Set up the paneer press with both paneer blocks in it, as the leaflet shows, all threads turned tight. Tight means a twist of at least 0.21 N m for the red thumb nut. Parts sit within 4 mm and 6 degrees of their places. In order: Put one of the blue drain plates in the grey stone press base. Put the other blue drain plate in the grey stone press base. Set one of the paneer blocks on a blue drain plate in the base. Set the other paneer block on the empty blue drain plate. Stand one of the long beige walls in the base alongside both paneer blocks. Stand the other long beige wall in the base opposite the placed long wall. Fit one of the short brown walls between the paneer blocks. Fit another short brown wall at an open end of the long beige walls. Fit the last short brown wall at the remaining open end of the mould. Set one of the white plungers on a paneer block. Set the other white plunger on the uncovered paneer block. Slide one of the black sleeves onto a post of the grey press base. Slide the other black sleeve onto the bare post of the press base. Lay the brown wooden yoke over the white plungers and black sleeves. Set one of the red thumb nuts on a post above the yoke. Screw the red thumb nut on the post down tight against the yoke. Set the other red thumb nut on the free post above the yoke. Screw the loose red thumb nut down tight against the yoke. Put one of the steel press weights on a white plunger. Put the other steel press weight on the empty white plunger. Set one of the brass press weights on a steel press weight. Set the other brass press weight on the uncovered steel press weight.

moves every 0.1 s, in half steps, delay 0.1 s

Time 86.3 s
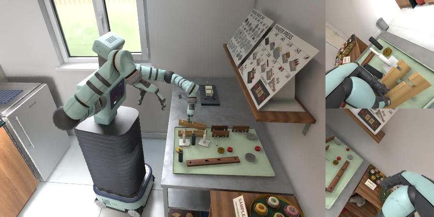C535 R484609416500600500595500470081t513490603i518589604m503590605e406607398 L536695498500600500509500600000t511471604i520460605m507456605e508661586

L525440548500480500500
L532454558500472500500
L537462565500466500500
L541470574500464500500
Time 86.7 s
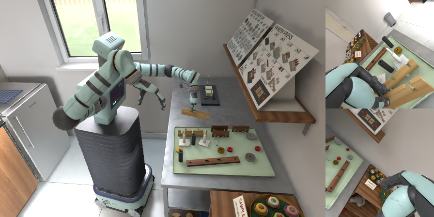C535 R484609416500600500595500470081t513490603i518589604m503590605e406607398 L541681508500600500495500600000t510471604i520460605m507456605e508652594

L544476581500464500500
L547478584500464500500
L547478584500464500500
L547476584500464500500
